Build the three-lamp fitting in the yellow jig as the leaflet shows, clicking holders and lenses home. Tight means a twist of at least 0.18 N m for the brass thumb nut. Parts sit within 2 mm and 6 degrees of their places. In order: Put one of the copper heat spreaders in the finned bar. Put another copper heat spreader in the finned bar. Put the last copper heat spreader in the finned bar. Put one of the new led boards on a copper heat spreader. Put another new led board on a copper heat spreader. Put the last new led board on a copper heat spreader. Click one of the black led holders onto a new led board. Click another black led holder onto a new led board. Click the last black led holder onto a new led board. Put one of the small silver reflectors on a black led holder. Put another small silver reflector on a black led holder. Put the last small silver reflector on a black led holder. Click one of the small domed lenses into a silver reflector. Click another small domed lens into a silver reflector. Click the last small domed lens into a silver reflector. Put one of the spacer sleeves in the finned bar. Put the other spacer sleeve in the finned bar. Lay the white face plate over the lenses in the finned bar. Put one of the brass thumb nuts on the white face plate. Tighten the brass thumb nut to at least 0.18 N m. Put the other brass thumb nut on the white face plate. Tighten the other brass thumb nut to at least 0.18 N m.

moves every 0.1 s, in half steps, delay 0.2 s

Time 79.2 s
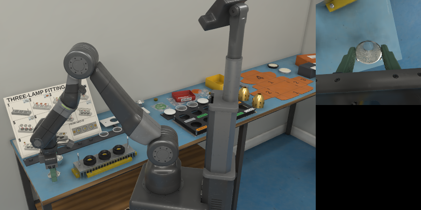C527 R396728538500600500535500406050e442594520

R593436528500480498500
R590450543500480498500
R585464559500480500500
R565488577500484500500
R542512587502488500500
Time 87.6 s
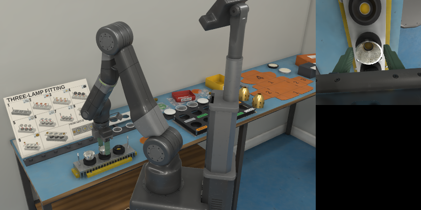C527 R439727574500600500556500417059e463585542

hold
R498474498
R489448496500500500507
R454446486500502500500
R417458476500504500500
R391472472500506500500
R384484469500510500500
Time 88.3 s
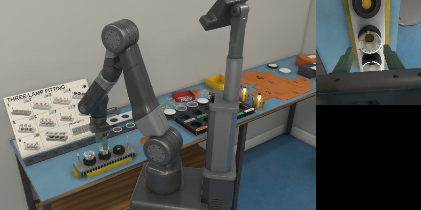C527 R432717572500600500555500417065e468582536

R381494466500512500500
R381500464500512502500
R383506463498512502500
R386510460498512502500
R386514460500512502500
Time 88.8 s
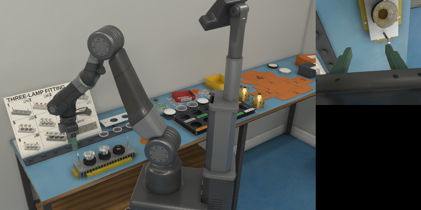C527 R399715564500600501547500412066e452589532

R386516460500512500500
R385516463500512500500
R390516466500512502500
R412514473498508502500
R436514482498506502500
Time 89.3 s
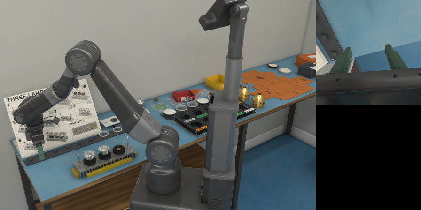C527 R364720553501600501535500406066e432603527

R467508491
hold
hold
hold
hold
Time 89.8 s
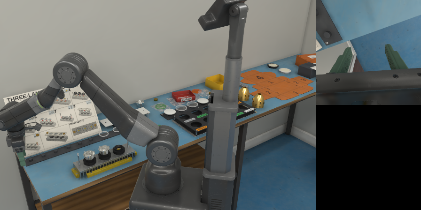C527 R355722550500600500532500405066e427608526

hold
hold
R502498502
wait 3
B497497500
B488490500
B476481500
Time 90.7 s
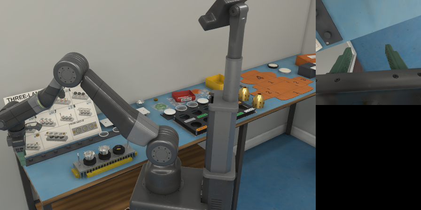C527 R356722550500600500532500405066e427608527

B466472500
B460467500
B458465500
B462468500
B469474500
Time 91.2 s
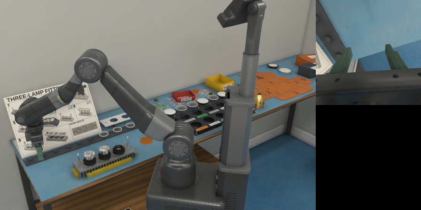C527 R377721562500600500532500405066e448608538

B480484499
B492493499
B498498494
B499497485
B496493472
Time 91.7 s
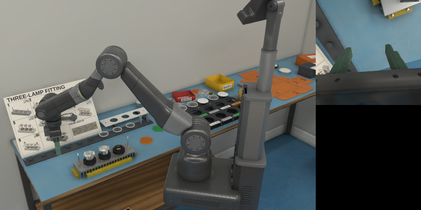C527 R387722569500600500532500405066e459608545

B494488461
B492485452
B490483444
B489482436
B488481430
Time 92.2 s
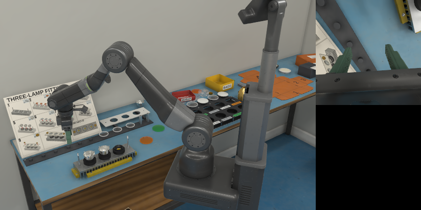C527 R402722604500600500514500401066e467608564

B488479426
B487478423
B487478422
B487479424
B488480427
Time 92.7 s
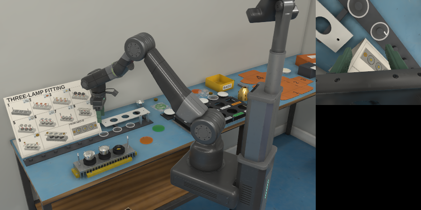C527 R439722653500600500485500401066e488608596

B488481431
B489483437
B491485445
B493487454
B495489464
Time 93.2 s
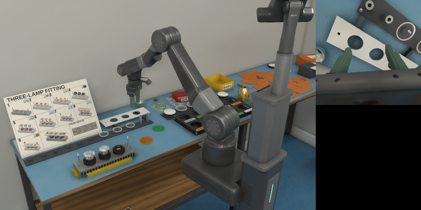C527 R476721682500600500464500407066e515608618

B496493474
B498496486
hold
hold
hold
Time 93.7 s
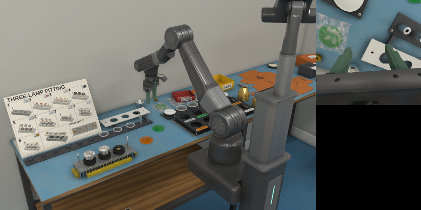C527 R491722691500600500456500410066e525608624

hold
hold
R490506519
R474512541
R461522564
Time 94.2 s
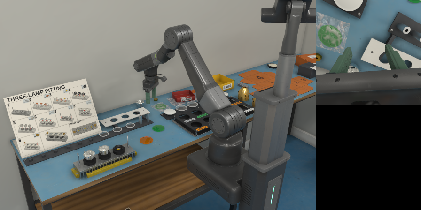C527 R490722693500600500456500410066e524610625

R454526576
R451528581
R452526579
R463522562
R472516541
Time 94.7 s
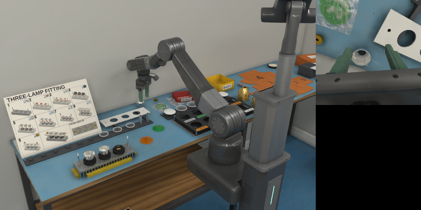C527 R477729713500600499456500410066e515631638

R486508520
hold
hold
hold
R500504498500518500500
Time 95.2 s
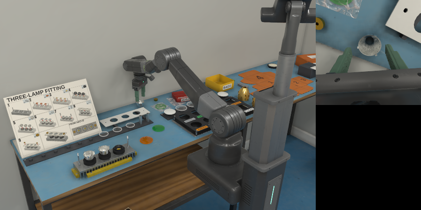C527 R474732719500600500456500410066e513640642

R499510496500540500500
R499512496500560500500
R499510496500570500500
R502516498500552500500
R502524498500526500500
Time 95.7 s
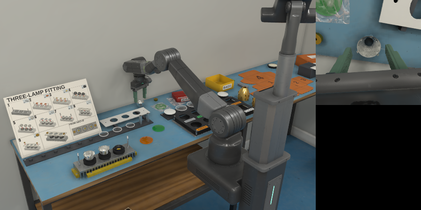C527 R473734719500600500424500435066e513641642

R502522500
R502516500500502502482
hold
R502500498
hold
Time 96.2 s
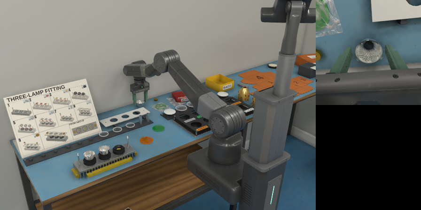C527 R473739719499600500417499445053e512643643

hold
hold
R498470492
R497446478
R489440441
R480452404500504498500
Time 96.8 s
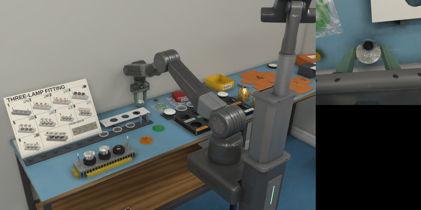C527 R473735718499600500417499445050e513639640

R473464383500508498500
R474478379500510500500
R474488379500512500500
R474492377500514500500
R474492377500514500500
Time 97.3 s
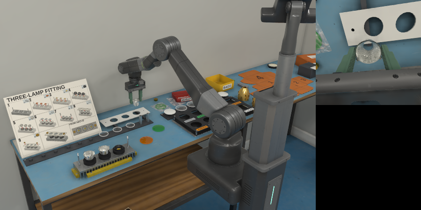C527 R466726687500600500413500451050e511617622

R474492377498516500500
R476490376498516500500
R476488378500516500500
R476486378500516500500
R478484378498516500500
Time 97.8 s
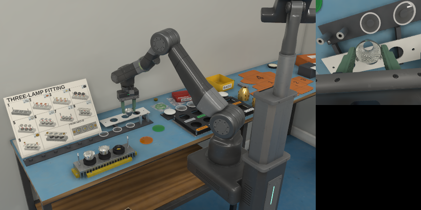C527 R459724656500600501407500463050e509605603

R478482378498516500500
R480480377498516500500
R481476379500514500500
R483474379500514500500
R488474378498514500500
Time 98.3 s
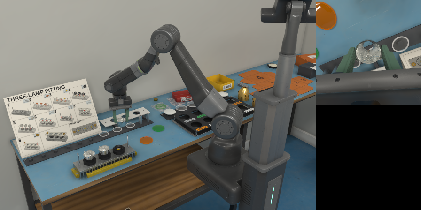C527 R452719620500600501402500479050e510597583

R495476380498514500500
R511484389498512500500
R525496404498510500500
R523520437500508500500
R515540468500506500500
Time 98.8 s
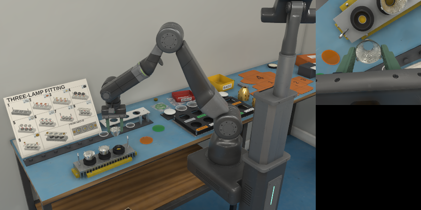C527 R452714589500600500400500491050e515591567

R508530490
R504508499
hold
hold
hold
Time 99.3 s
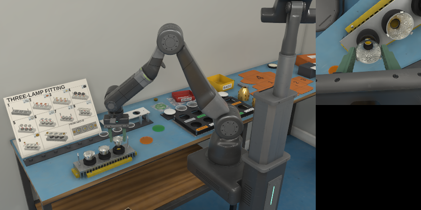C527 R454720584500600500400500493050e513593565

hold
hold
R502500502
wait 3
R502510500
R502524500
R502526500
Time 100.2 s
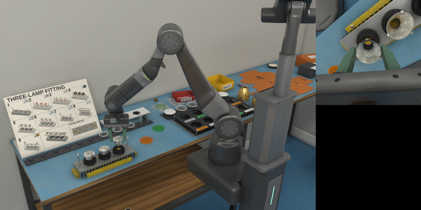C527 R454721584500600500400500493050e512593566

R502522500500500500509
R502514500
R502506500
R502502500
hold
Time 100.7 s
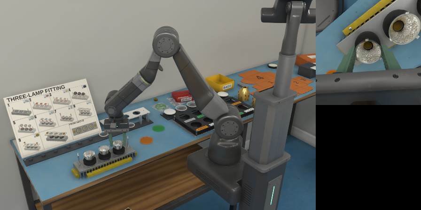C527 R453726584500600500400500493059e509596566

hold
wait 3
R500476502
R495456503
R476452512
R455464529500500500504
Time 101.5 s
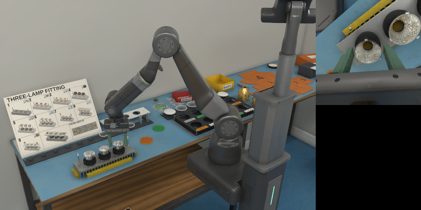C527 R453722585500600500400500493059e511594566

R456488559
R471510589
R487522606
R499528611
R505530612
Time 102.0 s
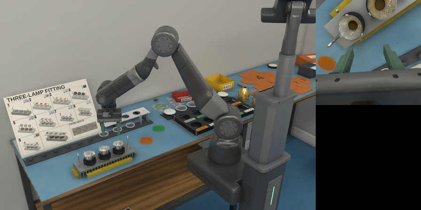C527 R444719600500600500400500493059e506599575

R507532611
R507532609500500502500
R508530605
R507526585
R505522558
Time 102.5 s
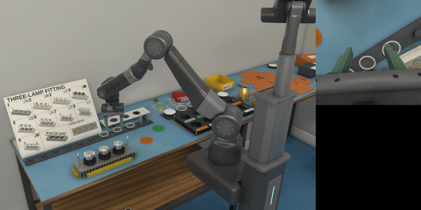C527 R445729633500600499400500493063e501608593

R505512530
hold
hold
hold
hold
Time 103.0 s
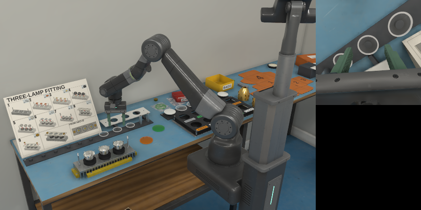C527 R446733641500600500400500493063e500612598

hold
R502520500
R502540500
R502536500
R502518500
R504508499
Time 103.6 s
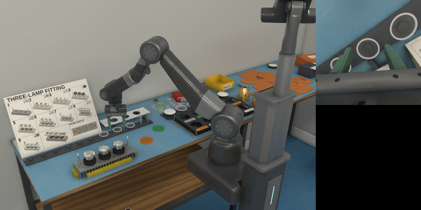C527 R445739641500600500400500493063e497615599

hold
R502498500
R502496500500500500475
hold
R502498500
hold
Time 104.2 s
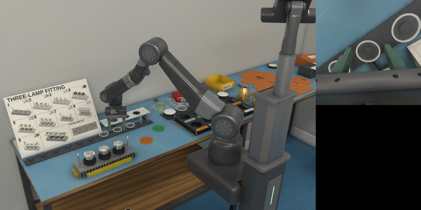C527 R446740641500600500400500493061e497616599

hold
hold
R501474496
R496452481
R482448432
R467456382
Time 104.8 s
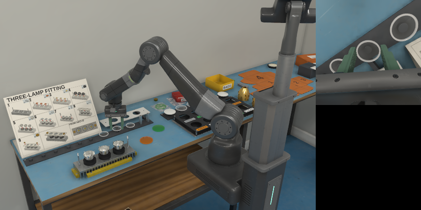C527 R444734638500600500400500493047e498613597

R461464365
R465470373
R466470379
R468470378
R470470378
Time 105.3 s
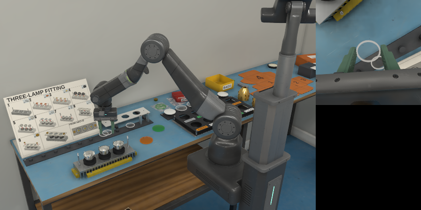C527 R435725607500600500400500493047e499606577

R470470378
R470472378
R471476382
R475488401
R482498428
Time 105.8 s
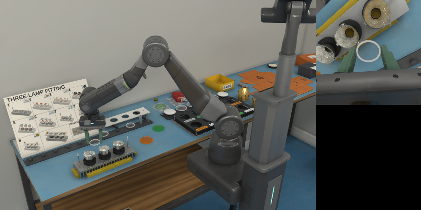C527 R426718573500600500400500493047e499604560

R492500463
R499500488
hold
hold
R502514502
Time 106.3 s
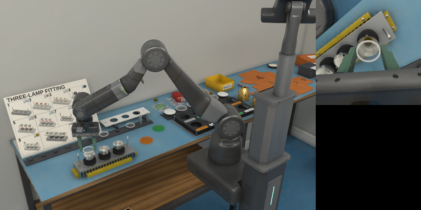C527 R423718563500600500400500493047e498606555

R502526502
R502522502
R502512502
R502512502
R502518500
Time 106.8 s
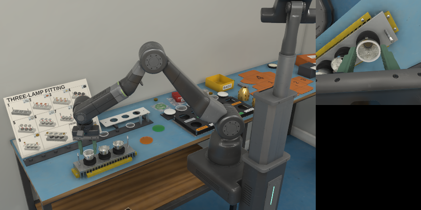C527 R423723563500600500400500493047e496608555

R502526500
R502532502
R502534502
R500530502
R500514502
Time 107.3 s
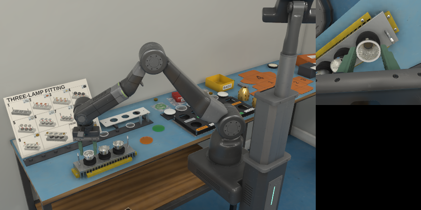C527 R423724563499600500400499493048e495608554

R500498502
R500494502
hold
hold
hold
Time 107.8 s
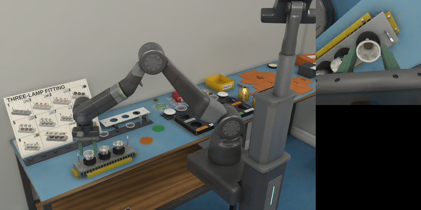C527 R423723563500600500400500493048e496608555

R502502500500500500510
R502506500500500500509
hold
hold
hold
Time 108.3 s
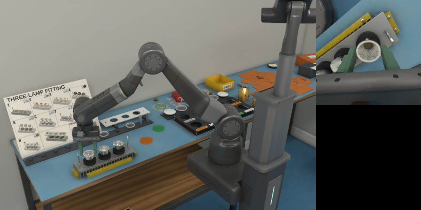C527 R423724563500600500400500493058e496608555

hold
hold
hold
R503478503
R504462516500500500506
R507472568
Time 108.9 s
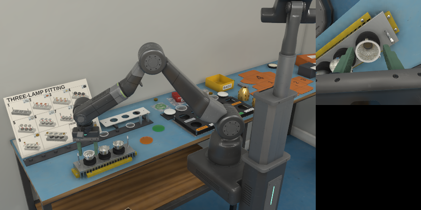C527 R423721564500600500400500493057e496607555

R509494621
R510512641
R508524634
R509532627
R511534627
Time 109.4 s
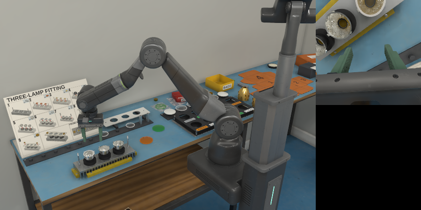C527 R425722592500600499400500493063e496608570

R515532628
R516530624
R517526601
R513520573
R508512537
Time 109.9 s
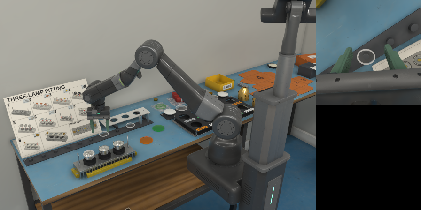C527 R428731625500600499400500493063e492616588

R505502511
hold
hold
R502522500
R502542500
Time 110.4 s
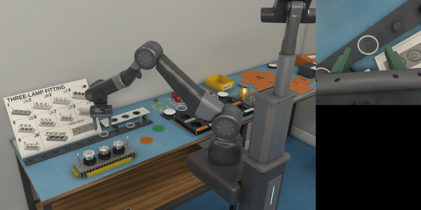C527 R429732630500600500400500493063e492618591

R502536500
R504518499
R504506499
hold
R502498500500500500475
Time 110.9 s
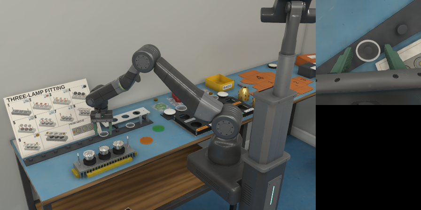C527 R429740630500600500400500493063e489622592

hold
hold
hold
hold
hold
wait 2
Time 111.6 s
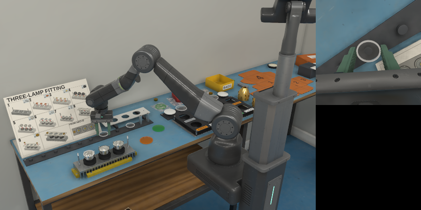C527 R429740630500600500400500493047e489622592

R503474495
R504452483
R511442442
R519448403
R521452386
R520460389
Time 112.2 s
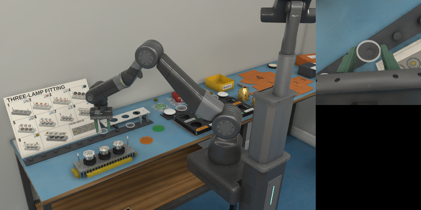C527 R431729618500600500400500493047e495612584

R520466391
R520470389
R522472388
R521476395
R519484414
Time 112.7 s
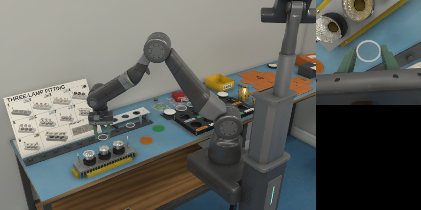C527 R436720588500600500400500493047e503601567

R514492437
R509496467
hold
hold
hold
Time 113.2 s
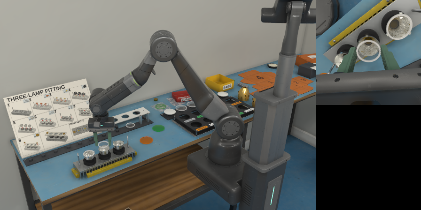C527 R438718573500600500400500493047e506598560

R502514502
R502528500
R500524500
R500512500
R502512502
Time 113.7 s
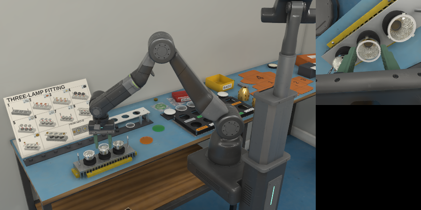C527 R438723573500600500400500493047e504600560

R504518501
R502526502
R502532502500500500500
R502532502
R502528502
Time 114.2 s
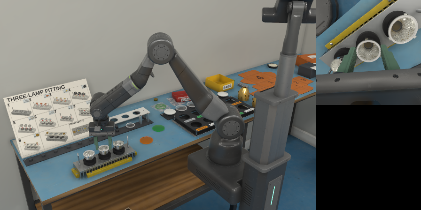C527 R438724573500600500400500493048e503601560

R502514502
R502498502
R502494502
hold
hold
R502498502500500500510
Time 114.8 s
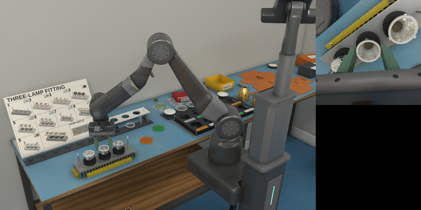C527 R438724573500600500400500493048e504600560

R502502502500500500509
hold
hold
hold
hold
hold
